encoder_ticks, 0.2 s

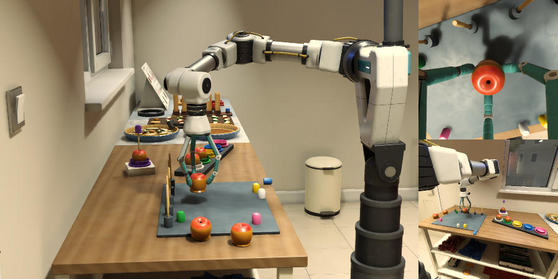R joints 100 26 -109 85 -82 75 14, 557 -38 886, 1 0 -100, -73 -68 0, 50, tips 0 -31 199, 27 16 200, -28 16 199. Torso joints 339. Base. Camera 571 1597 1379, -3 -98 -22, -100 3 -1
3190,2344,808,3016,1114,2902,2206,50,0,-31,199,27,16,200,-28,16,199,339,0,0,2048

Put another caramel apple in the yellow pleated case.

3231,2430,810,3066,1130,2932,2164,36,0,-23,198,17,10,197,-17,10,197,340,0,0,2048
